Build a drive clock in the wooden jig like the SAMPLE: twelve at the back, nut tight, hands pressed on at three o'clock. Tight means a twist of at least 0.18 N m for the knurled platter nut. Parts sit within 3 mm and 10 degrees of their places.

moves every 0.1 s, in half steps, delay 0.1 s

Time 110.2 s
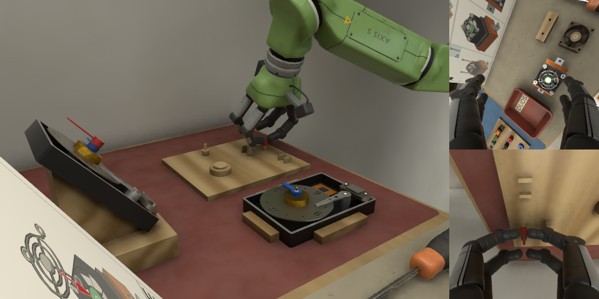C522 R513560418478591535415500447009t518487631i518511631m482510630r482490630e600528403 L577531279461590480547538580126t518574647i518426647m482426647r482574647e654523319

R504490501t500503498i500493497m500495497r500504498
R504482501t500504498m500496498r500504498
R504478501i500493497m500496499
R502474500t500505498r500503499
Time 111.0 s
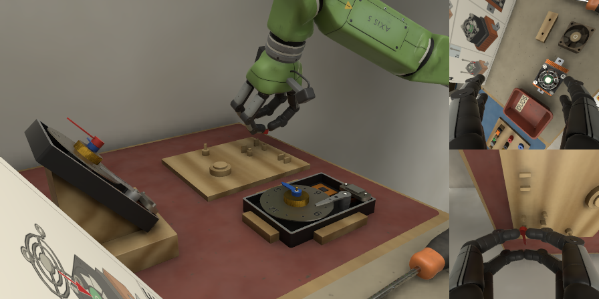C522 R513554418478591535415500447007t518487631i518510631m482506629r482493629e599526403 L577531279461590480547538580126t518574647i518426647m482426647r482574647e654523319

Rt500503498r500501500
Ri500495497m500501500
Ri500495498r500500501
R502496498500498500500
R505484485500488500500
R506472466502478498500
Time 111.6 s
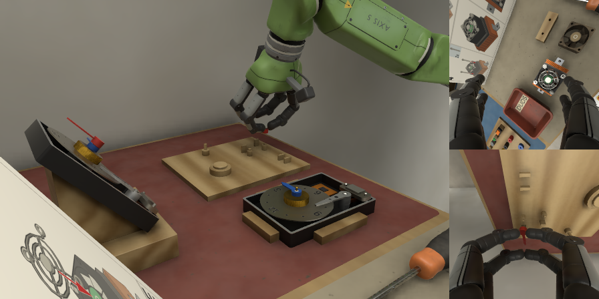C522 R513554417478591534416500446007t518487631i518510631m482507629r482492630e598525403 L577531279461590480547538580126t518574647i518426647m482426647r482574647e654523319

R508476455504468499500
R507488448502464498500t500502499r500500499
R508498444502460498500i500496498
R506498444502460498500
